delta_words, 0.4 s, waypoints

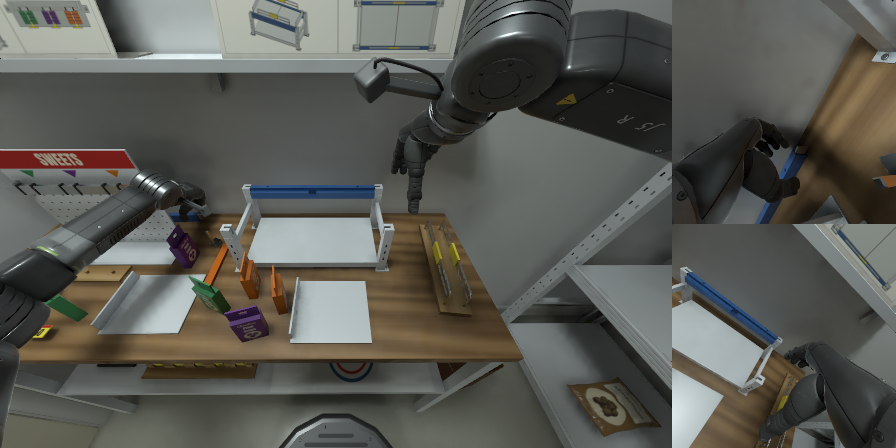R 119 213 326, 0 100 0, 0 0 100, 96, tips 15 -12 123, 21 106 124, 4 106 125, -13 107 122, -28 104 102. L -459 458 548, -45 88 15, -18 7 -98, 50, tips 15 -16 124, 21 -77 126, 3 -85 125, -13 -78 121, -28 -80 110. Base. Head 0 37. Camera 523, 0 68 73, 100 0 0

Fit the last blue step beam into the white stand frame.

R right 1 near 1 tipaway 0 L right 15 down 7 near 14 tipnear 1 ccw 20 tipright 7 close 3t500500500i500500500m501508500r500500500l500500500 B500500500 E500500
